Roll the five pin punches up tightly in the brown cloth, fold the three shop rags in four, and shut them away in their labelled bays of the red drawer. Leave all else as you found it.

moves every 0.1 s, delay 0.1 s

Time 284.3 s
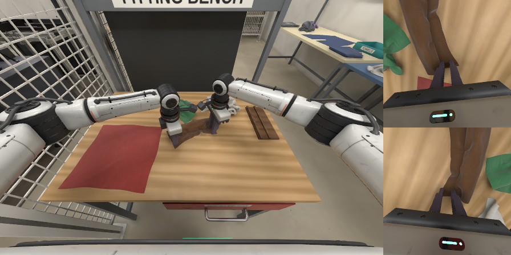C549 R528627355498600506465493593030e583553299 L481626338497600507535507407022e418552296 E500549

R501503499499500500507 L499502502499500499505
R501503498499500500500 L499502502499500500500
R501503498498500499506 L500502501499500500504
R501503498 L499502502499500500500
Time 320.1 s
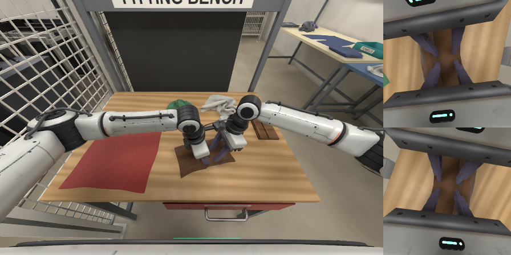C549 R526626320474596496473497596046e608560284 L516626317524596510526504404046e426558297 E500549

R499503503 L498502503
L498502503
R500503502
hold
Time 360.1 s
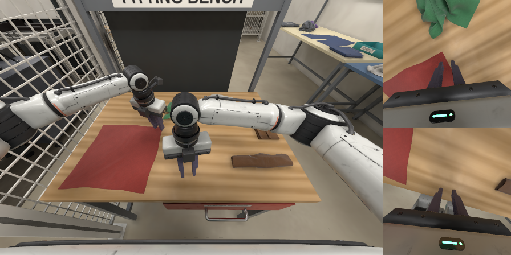C549 R497614293501599485599501514029e571556300 L463616350505599513594499465025e404549290 E500549

R469505492498516501500 L498504503500493500500e501497501
R468505492498516501500 L498504504501493500500e502501501
R468506493497516501500 L497505503500493501500
R468506493497516501500 L497504504500494500500
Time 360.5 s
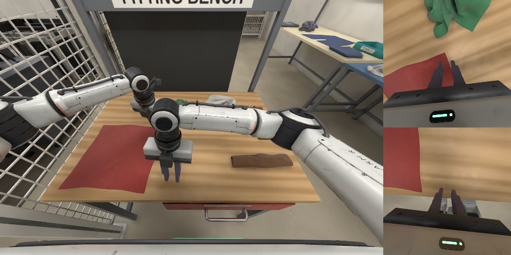C549 R483617290496598482599502488026e561559300 L462618352504599513597500475025e405549291 E500549

R468505493498517501500 L497504504500494500500
R468504493498517501497 L497504503500493500500
R469505492498516501500 L498504503500493500500
R468505493498516501500 L498504503500493500500
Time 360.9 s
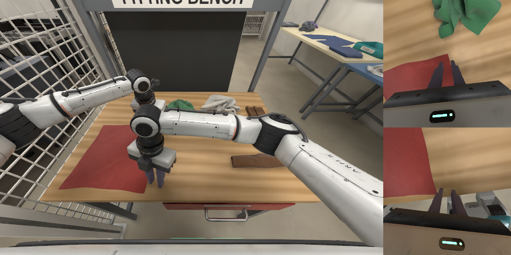C549 R469619286491597480593501463026e550562298 L460620353502599513599500485025e406550291 E500549

R468505493498516500500 L498505503500493500500
R470505493498515500500e480501494 L498504503500494500500
R482503496499510501500 L498502502
hold
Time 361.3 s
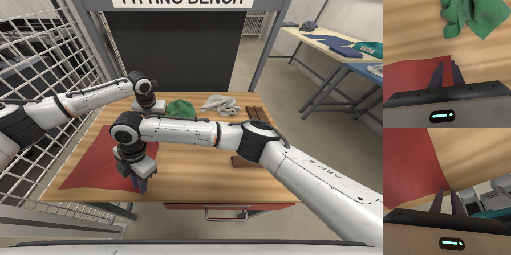C549 R456621283486597479582499442023e540563294 L459622355501599513600500495025e407551291 E500549

hold
hold
hold
hold
R500507500 L501507500
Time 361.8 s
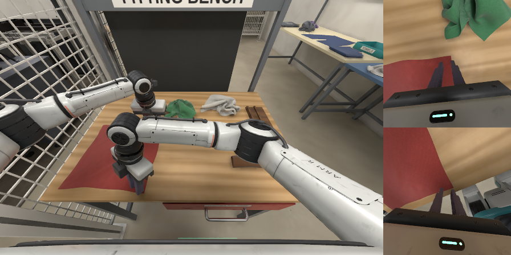C549 R454621283484597479580500440023e540563294 L459622355501599513600500496025e407551291 E500549

R500513500 L500513500
R500511500 L500511500
R500506500 L500506500
R500504500 L500504500
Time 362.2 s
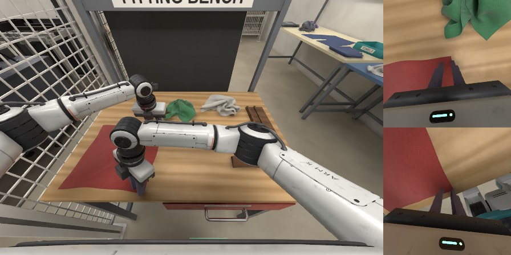C549 R454625283484597479580500440023e540565293 L459625355501599513600500496025e408552291 E500549

R500504500 L500503500
L500502500
L500502500500499500497
hold
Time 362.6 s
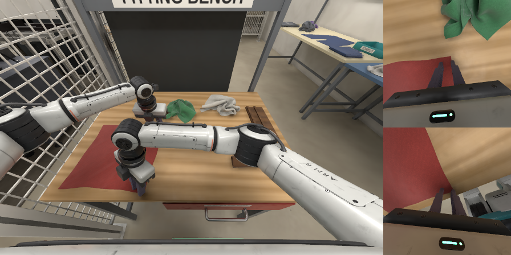C549 R454626283484597479580500440023e540566293 L459626355501599514600500496025e408553291 E500549

hold
L500502500500500500496
L500502500500500500509
hold
hold
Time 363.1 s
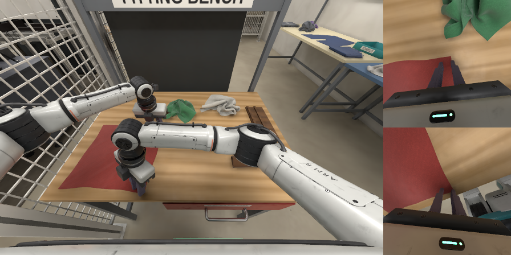C549 R454626283484597480580500440023e540566293 L459626355501599514600500496022e408553291 E500549

hold
hold
R500501500500500500495 L500502500500500500495
hold
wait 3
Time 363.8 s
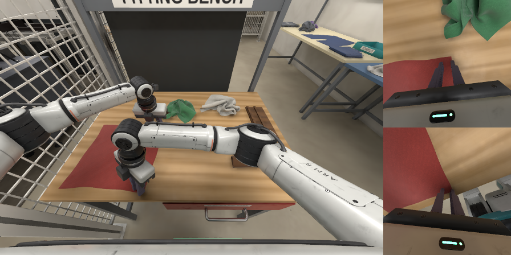C549 R454626283484597480580500440018e540566293 L459626355501599514600500497020e408553291 E500549

hold
R500501500500500500495 L499502500500500500495
hold
hold
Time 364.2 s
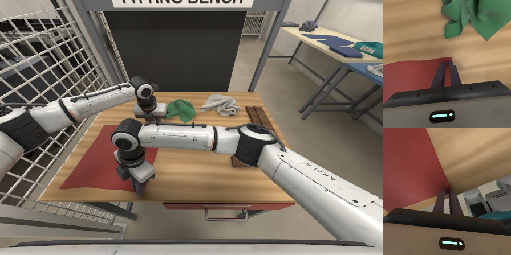C549 R454626283484597480580500440014e539566293 L459626355501599514600499496014e407553291 E500549

hold
R500501500500500500496 L499502500500500501496
hold
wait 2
R500501501499500500497 L499502500500500500497
